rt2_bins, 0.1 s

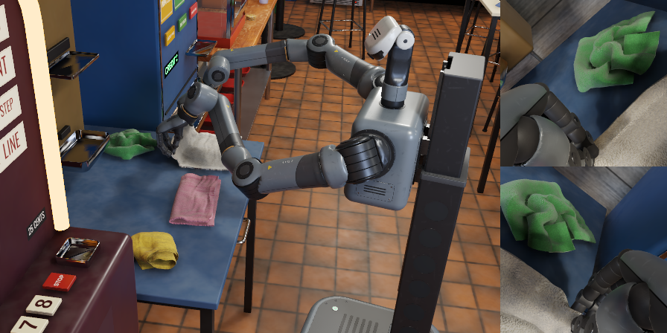R 741 -199 823, -3 0 -100, 100 8 -3, 0, tips 17 42 122, 25 58 125, 6 55 124, -13 50 121. L 705 8 822, -3 1 -100, -97 -23 2, 0, tips 14 -43 123, 24 -48 124, 6 -50 125, -13 -48 121. Base. Camera -99 1521 1705, 29 -83 -48, -94 -35 3

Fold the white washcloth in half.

0 125 128 132 128 130 130 255 128 128 128 128 128 128 128 128 128 128 128 128 124 129 132 128 128 128 255 128 128 128 128 128 128 128 128 128 128 128 128 128 128 128
